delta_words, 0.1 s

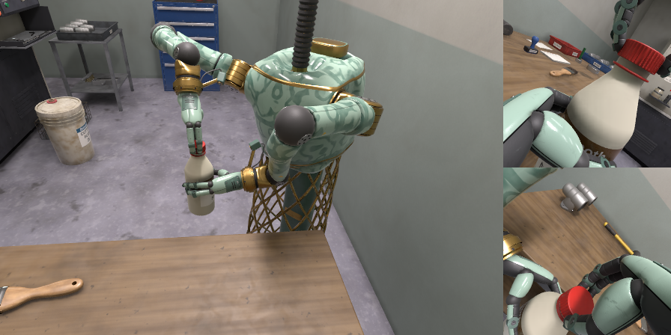R -113 366 583, 0 100 0, 10 0 -99, 29, tips 14 18 104, 21 60 106, 6 59 105. L -114 470 588, -81 25 53, 55 0 83, 62, tips 13 -5 104, 17 -82 106, 3 -78 105. Camera 542, 3 59 81, 100 -4 0

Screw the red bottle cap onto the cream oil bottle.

R down 1 away 1 cw 2 close 15t504534486i497482495m499483494 L up 1 away 1 tipaway 0 close 15t504463492i500515502m501516499
